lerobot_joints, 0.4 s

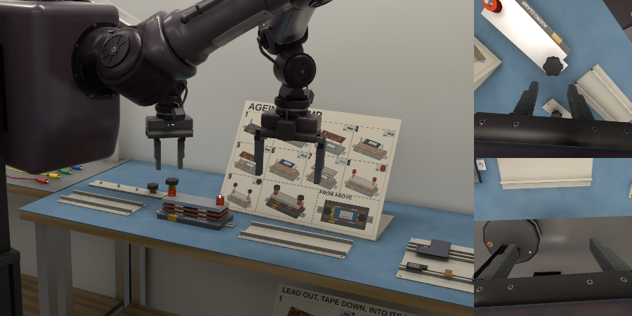R joints -31 127 28 122 -65 22 127, 410 -297 202, 0 0 -100, 31 -95 0, 110. L joints 115 21 -128 101 -58 18 -138, 479 101 125, 0 -1 -100, -82 58 -1, 44. Torso joints 731. Base. Camera -566 -924 549, 76 59 -27, 62 -78 4
{"right_j1.pos": -31.0, "right_j2.pos": 127.4, "right_j3.pos": 27.9, "right_j4.pos": 121.6, "right_j5.pos": -65.0, "right_j6.pos": 21.6, "right_j7.pos": 127.2, "right_grip.pos": 100, "left_j1.pos": 115.2, "left_j2.pos": 21.5, "left_j3.pos": -127.7, "left_j4.pos": 101.2, "left_j5.pos": -57.9, "left_j6.pos": 17.6, "left_j7.pos": -138.2, "left_grip.pos": 40, "t1.pos": 731.4, "forward.pos": 0.0, "left.pos": 0.0, "turn_left.pos": 0.0}

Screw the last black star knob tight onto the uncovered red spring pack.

{"right_j1.pos": -31.0, "right_j2.pos": 127.4, "right_j3.pos": 27.9, "right_j4.pos": 121.6, "right_j5.pos": -65.0, "right_j6.pos": 21.5, "right_j7.pos": 127.2, "right_grip.pos": 100, "left_j1.pos": 110.6, "left_j2.pos": 27.6, "left_j3.pos": -123.0, "left_j4.pos": 97.8, "left_j5.pos": -64.4, "left_j6.pos": 14.7, "left_j7.pos": -99.3, "left_grip.pos": 40, "t1.pos": 731.8, "forward.pos": 0.2, "left.pos": 0.3, "turn_left.pos": 0.0}
